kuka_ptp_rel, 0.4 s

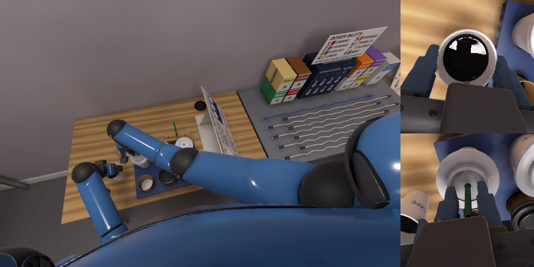R joints -45 43 41 -1 -83 45, 504 199 172, 4 0 -100, 0 -100 0, 26. L joints 21 -8 108 7 -82 -20, 445 325 153, 35 0 -94, 0 -100 0, 70. Torso joints 841. Base. Head -14 60. Camera 95 -16 950, 48 -12 -87, -25 -97 0

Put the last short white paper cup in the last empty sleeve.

R: PTP_REL {A1 -0.01, A2 -1.65, A3 10.27, A4 0.02, A5 -8.56, A6 -0.20}
L: PTP_REL {A1 -1.33, A2 -1.25, A3 2.25, A4 -0.46, A5 -0.82, A6 1.42}
L: GRIP(69.0)
